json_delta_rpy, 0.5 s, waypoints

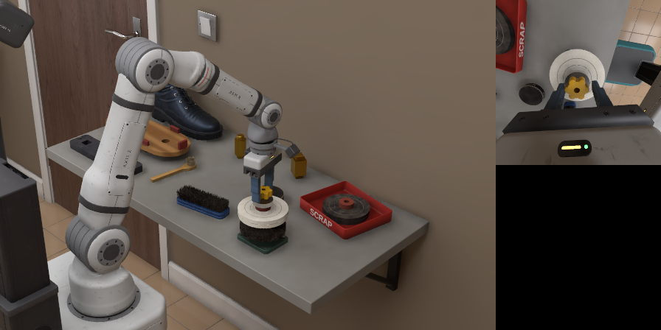R 516 -59 147, 0 -1 -100, -97 -24 0, 52. Base. Camera -727 -1241 1169, 62 62 -48, 71 -71 1

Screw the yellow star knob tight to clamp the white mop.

{"arm": {"position": {"x": 0.2, "y": 0.1, "z": 0.6}, "rotation": {"roll": 0.5, "pitch": 0.2, "yaw": 61.9}}}
